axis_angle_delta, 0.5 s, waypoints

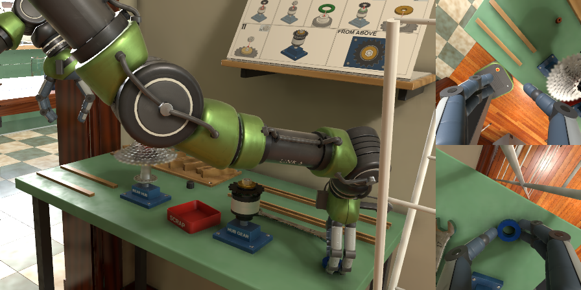R 673 -319 12, 0 0 -100, -64 -76 0, 36, tips 0 -27 146, 12 25 147, -12 26 147. L 373 252 195, 0 1 -100, 83 -56 0, 50, tips 0 34 145, 12 -33 147, -12 -33 146. Base. Camera 50 -757 435, 58 76 -28, 80 -60 5

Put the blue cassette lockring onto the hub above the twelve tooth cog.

right position: 0.0 0.0 0.0; gripper: 1.8; thumb: 0.0 1.1 -0.4; index: 0.0 -0.9 -0.2; middle: 0.0 -0.9 -0.3
left position: 0.1 0.0 0.1; gripper: 5.1; thumb: 0.0 0.0 0.0; index: 0.0 -0.1 0.0; middle: 0.0 -0.1 0.0
base: 0.1 0.1 0.0
